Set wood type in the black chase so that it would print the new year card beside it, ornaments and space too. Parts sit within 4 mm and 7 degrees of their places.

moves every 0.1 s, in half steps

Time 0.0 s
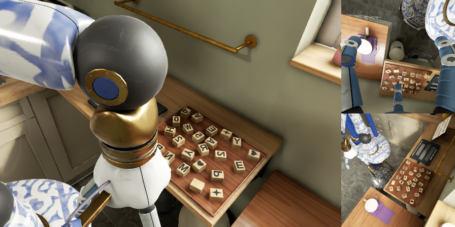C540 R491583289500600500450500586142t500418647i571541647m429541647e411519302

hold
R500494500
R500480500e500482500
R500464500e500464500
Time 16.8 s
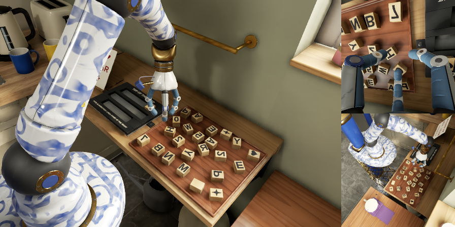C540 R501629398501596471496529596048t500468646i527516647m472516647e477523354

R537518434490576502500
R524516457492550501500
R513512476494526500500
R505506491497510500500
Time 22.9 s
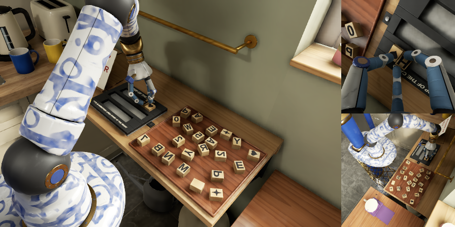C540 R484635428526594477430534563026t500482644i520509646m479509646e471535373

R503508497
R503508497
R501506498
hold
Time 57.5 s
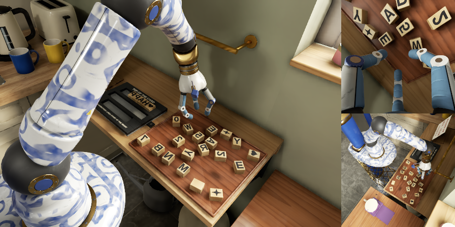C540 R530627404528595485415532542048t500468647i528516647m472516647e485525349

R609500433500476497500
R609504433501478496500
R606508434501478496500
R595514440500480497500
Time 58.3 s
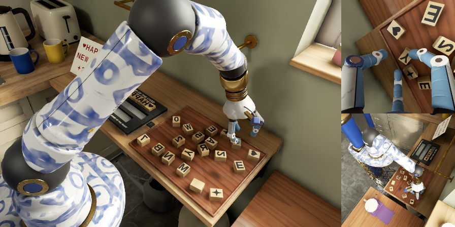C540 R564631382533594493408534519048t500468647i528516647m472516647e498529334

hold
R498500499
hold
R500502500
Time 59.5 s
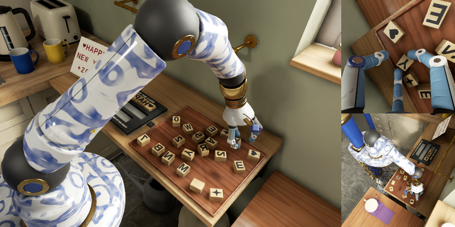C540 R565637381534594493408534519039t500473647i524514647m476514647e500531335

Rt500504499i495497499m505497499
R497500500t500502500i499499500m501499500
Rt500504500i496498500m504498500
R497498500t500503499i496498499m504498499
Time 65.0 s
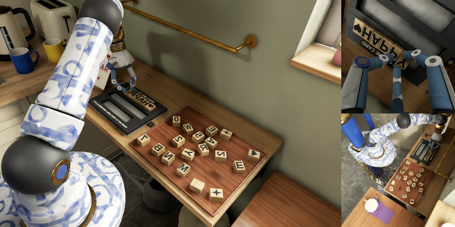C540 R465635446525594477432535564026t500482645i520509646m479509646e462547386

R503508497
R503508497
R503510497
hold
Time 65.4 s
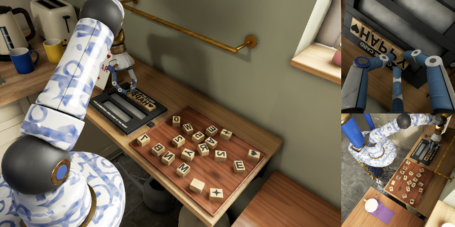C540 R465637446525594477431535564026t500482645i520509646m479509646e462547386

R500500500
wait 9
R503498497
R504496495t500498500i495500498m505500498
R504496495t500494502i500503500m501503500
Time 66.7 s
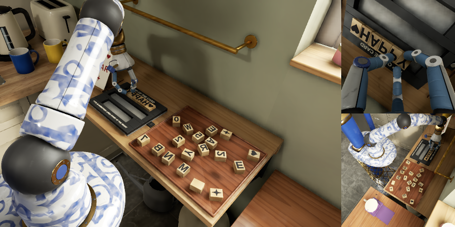C540 R465637446525594477431535564026t500482645i520509646m479509646e462547386

R503494497t500490502i504505501m496505501
R500490500t500491502i505505501m495505501
R500484500t500496501i503502501m497502501
R500476500t500495500i505503500m495503500
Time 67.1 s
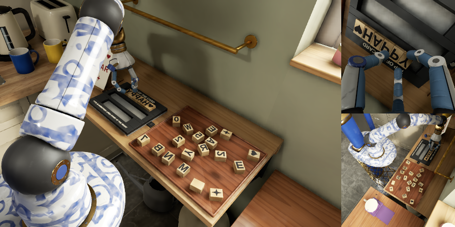C540 R466634445525594477431535564040t500472647i524514647m476514647e462546385

R504470495
R511470478
R521472458500498500500i501501500
R534480431500496500500
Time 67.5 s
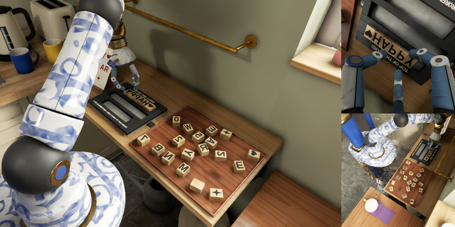C540 R468629441526594477431534564048t500468647i528516647m472516647e464540380

R547488410500496500500
R554494396499496502500
R555498392499496502500
R555500392499496502500
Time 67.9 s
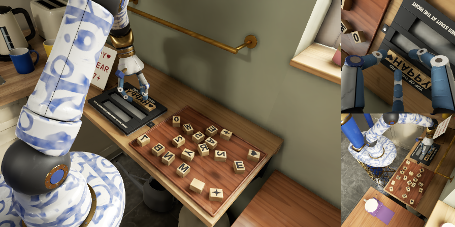C540 R479627421526594478429534562048t500468647i528516647m472516647e468526365

R557498390498496499500
R555498392498494499500
R555498392
R555500392499496502500
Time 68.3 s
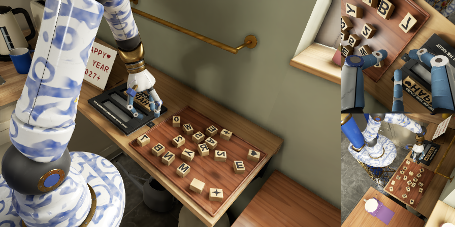C540 R490627398527594479427534559048t500468647i528516647m472516647e467516349

R555500392499496502500
R557504393498494499500
R555508394498496499500
R549514405500496500500
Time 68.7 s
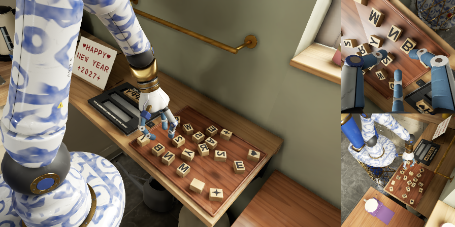C540 R502628375527594480425534556048t500468647i528516647m472516647e464511336

R540516421
R526514449498498499500
R514510472
R505506491
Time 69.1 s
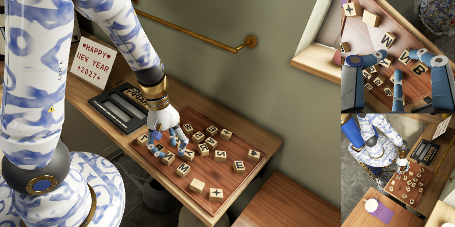C540 R508631363528594480424534555048t500468647i528516647m472516647e463510332

R501502498
hold
R500500500
hold
R500508497
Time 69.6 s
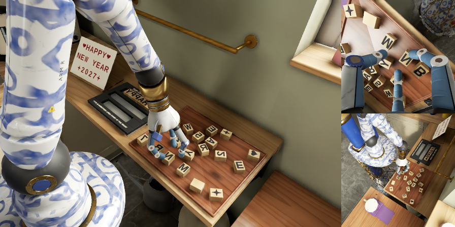C540 R508632363528594480424534555048t500468647i528516647m472516647e464510332

R498514496
R500520497
R498522499
R498516499
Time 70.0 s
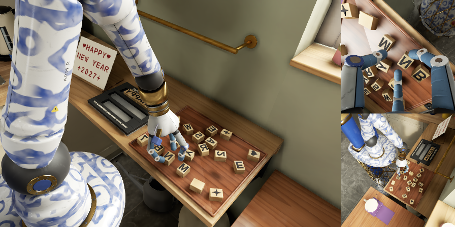C540 R508636362528594480424534555048t500468647i528516647m472516647e466511334

R500508500t500503500i498498500m502499500
Rt500508500i493496500m507496500
R499500502t500512500i490494500m510494500
Rt500502499i497498499m503498499
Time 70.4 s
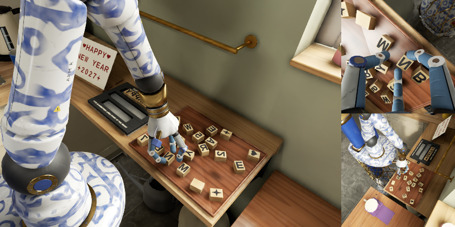C540 R508637362528594480424534555035t500475647i522513647m477513647e467511334

R499500502t500505498i492496497m508496497
R499500502t500506498i492496497m508496497
hold
R497496500
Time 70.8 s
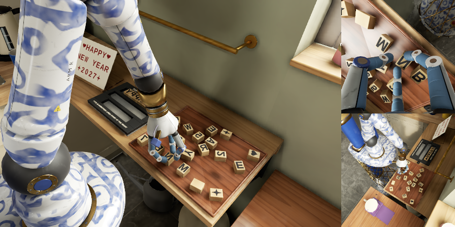C540 R507637363528594480424534555026t500482645i520509646m479510646e467511335

R499492502t500501500
R500482500
R500472500
R500466500
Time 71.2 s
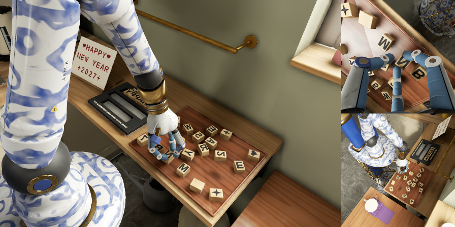C540 R507633363528594480424534555025t500483645i520509646m479509646e464510332

R500468500
R502480501
hold
hold
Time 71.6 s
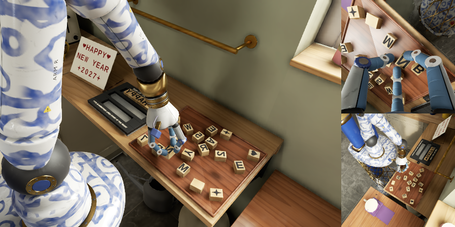C540 R507629363528594480424534555025t500483645i520509646m479509646e461509330

hold
R498496506
R491492516
R480488538500502500500
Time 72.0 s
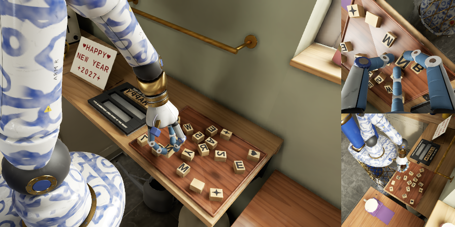C540 R506628364528594480424534555025t500483645i520509646m479509646e461509330

R469484563499504502500
R459486583499506502500
R454490595500508500500e528518543
R451494598500506500500
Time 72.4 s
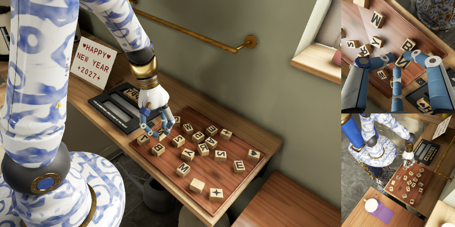C540 R499625380527594478426534558025t500483645i520509646m479509646e464511337

R450498600502506501500
R450506600502506501500
R452510597500506500500
R456514586500506500500
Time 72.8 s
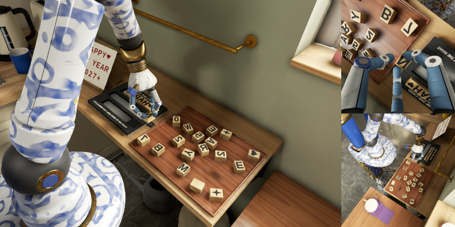C540 R488626401526594477429535561025t500483645i520509646m479509646e469518351

R462516573502504501500
R476514548502502501500
R489510525
R495506509
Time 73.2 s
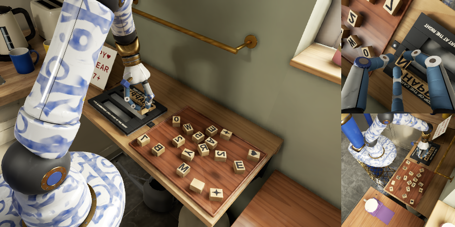C540 R483629412525594476430534563025t500483645i520509646m479509646e470524360

R499502502
hold
hold
hold
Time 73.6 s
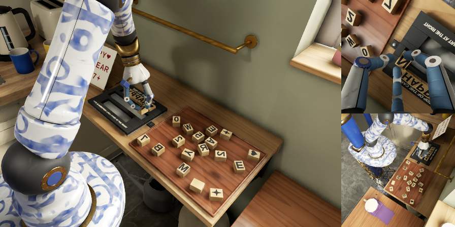C540 R483629412525594477430534563025t500483645i520509646m479509646e470524360

R500500500500502500500
R498502499
R497506497
R498508496
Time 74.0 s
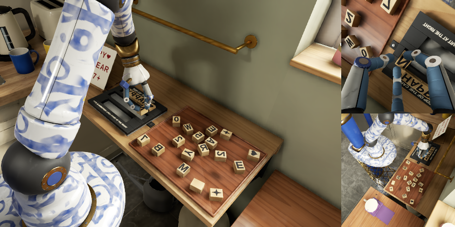C540 R482630412525594477430534563025t500483645i520509646m479509646e470524361

R501510498
R500510500
R499510502
R500508500
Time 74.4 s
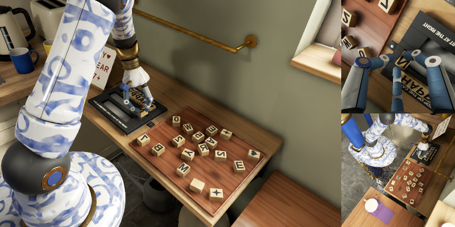C540 R482632412525594477430534563025t500483645i520509646m479509646e470525362

R500508500
R501510498
R501510498
R501510498
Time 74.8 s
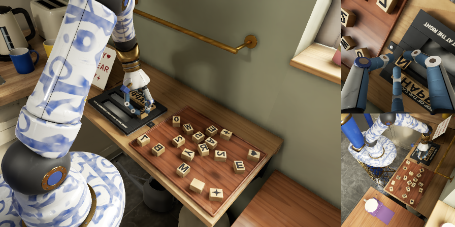C540 R483634412525594477430534563025t500483645i520509646m479509646e471526362

R501510498
R501510498
R501508498
R501504498
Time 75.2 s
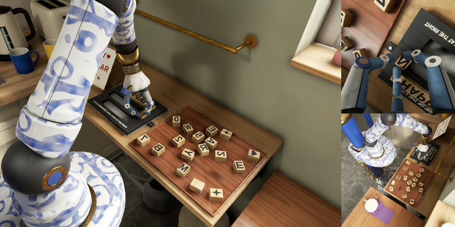C540 R483636412525594477430534563025t500483645i520509646m479509646e471526363

hold
R501500498
hold
hold
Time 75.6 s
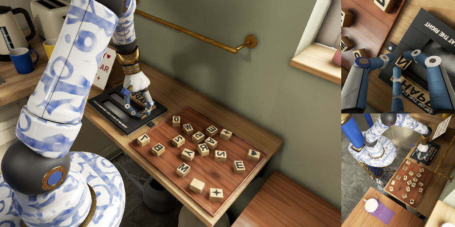C540 R483636412525594477430534563025t500483645i520509646m479509646e471526363

R503498497t500497500i495500498m505500498
R504498495t500492502i501503500m499503500
R503496497t500489502i505505500m496505500
R501496498t500491502i506505501m495505501
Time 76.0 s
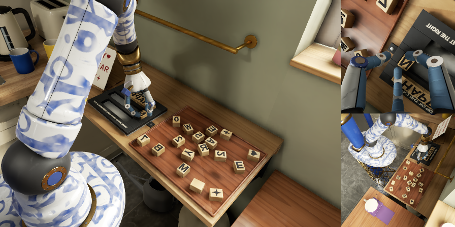C540 R483636411525594477430534563036t500474646i523512646m477513646e471526363

R500490500
R500486500i502502500
R500476500t500496500i502502500m497501500
R504470498
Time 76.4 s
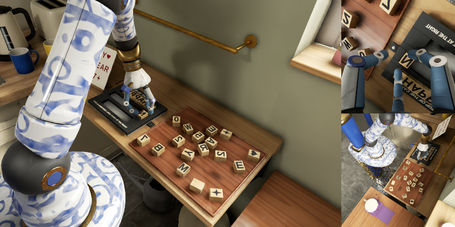C540 R483632411525594477430534563045t500469647i526515647m473515647e471525361

R521470494i502501500m498501500
R543474487500502500500
R572482481500504500500
R595490474501504498500
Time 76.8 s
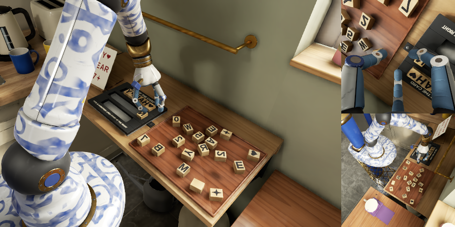C540 R494628408524594476431534564048t500468647i528516647m472516647e472522357

R607496472501504498500
R610498469500506500500
R613500469500506500500
R614502467
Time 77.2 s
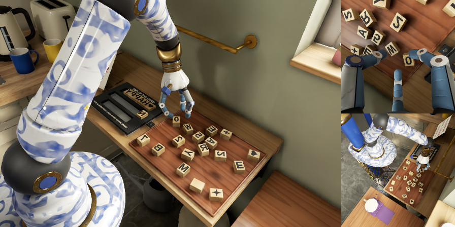C540 R517627401523594476434534567048t500468647i528516647m472516647e480524353

R613504469501504498500
R610510469500506497500
R599516472e548528491
R582518476501504498500
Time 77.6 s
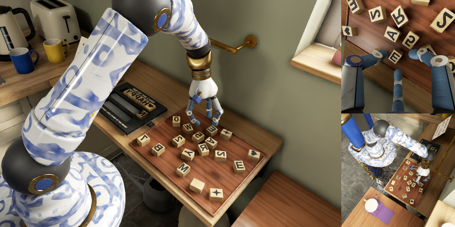C540 R539630395523594474436534569048t500468647i528516647m472516647e489529350

R556516485
R528512493
R510506498
hold
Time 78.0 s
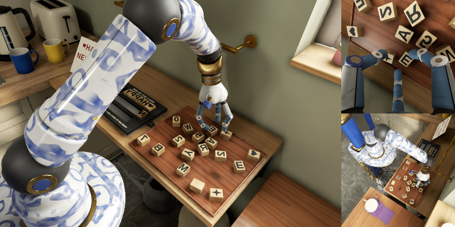C540 R545632393523594475437534570048t500468647i528516647m472516647e493532350

hold
hold
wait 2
R500506500500502500500
R500514500500504500500
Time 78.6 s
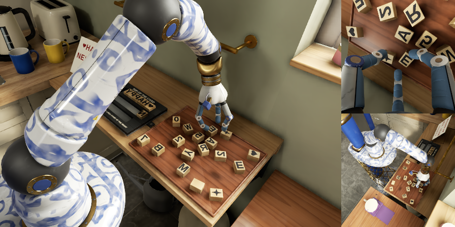C540 R545633393523594475438534570048t500468647i528516647m472516647e493532350

R500522500
R500524500500502500500
R500516500
R500508500t500504500i497499500m503498500
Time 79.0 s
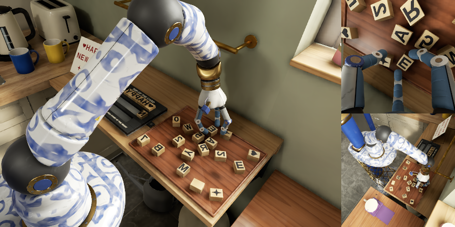C540 R545637393522594474438534571048t500468647i528516647m472516647e495534351

Rt500509500i492496500m508496500
Rt500507500i494497500m505497500
R499498502t500505498i494496498m506497498
Rt500505498i493496497m507496497
